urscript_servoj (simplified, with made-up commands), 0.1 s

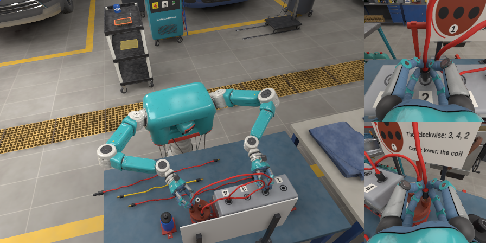R joints 97 60 -79 105 -162 43 43, 670 -120 175, 92 36 -16, 16 -69 -70, 11, tips 0 -9 120, 10 0 121, 0 15 122, -14 0 122. L joints 118 65 -106 99 -150 44 52, 705 233 184, 96 -7 -26, 14 -72 68, 15, tips 0 9 120, 9 0 120, 0 -19 124, -19 0 124. Torso joints 257. Base. Camera 1148 -230 1213, -68 15 -72, 28 96 -6
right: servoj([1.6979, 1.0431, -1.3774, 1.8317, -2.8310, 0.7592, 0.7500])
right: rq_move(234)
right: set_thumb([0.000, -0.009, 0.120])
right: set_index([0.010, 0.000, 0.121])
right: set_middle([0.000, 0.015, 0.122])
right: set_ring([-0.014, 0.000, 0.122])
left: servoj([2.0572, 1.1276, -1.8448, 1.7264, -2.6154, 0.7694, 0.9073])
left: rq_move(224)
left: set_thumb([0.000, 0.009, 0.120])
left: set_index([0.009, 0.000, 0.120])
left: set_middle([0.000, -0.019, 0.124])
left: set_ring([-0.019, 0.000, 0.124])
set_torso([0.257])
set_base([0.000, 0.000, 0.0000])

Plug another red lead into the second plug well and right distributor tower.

right: servoj([1.6890, 1.0417, -1.3787, 1.8306, -2.8349, 0.7554, 0.7521])
right: rq_move(255)
right: set_thumb([0.000, 0.019, 0.096])
right: set_index([-0.029, 0.000, 0.081])
right: set_middle([0.000, -0.028, 0.079])
right: set_ring([0.029, 0.000, 0.079])
left: servoj([2.0524, 1.1263, -1.8439, 1.7253, -2.6204, 0.7697, 0.9101])
left: rq_move(255)
left: set_thumb([0.000, -0.015, 0.101])
left: set_index([-0.024, 0.000, 0.089])
left: set_middle([0.000, 0.025, 0.086])
left: set_ring([0.026, 0.000, 0.084])
set_base([0.000, 0.000, -0.0001])
